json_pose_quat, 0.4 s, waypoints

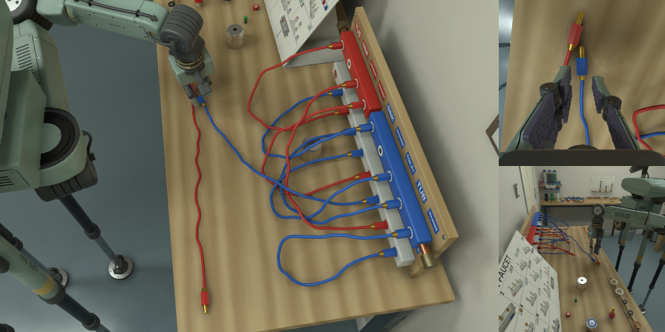R 514 226 60, 7 17 -98, 96 26 12, 26. Base. Camera 516 -519 935, 8 51 -86, 99 -16 0
{"arm": {"position": [0.514, 0.226, 0.060], "rotation": [0.021, -0.600, -0.794, -0.089], "gripper": 0.026}, "base": [0.000, 0.000, 0.000]}

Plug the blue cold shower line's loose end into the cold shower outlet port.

{"arm": {"position": [0.518, 0.228, 0.052], "rotation": [0.041, -0.599, -0.798, -0.039]}}
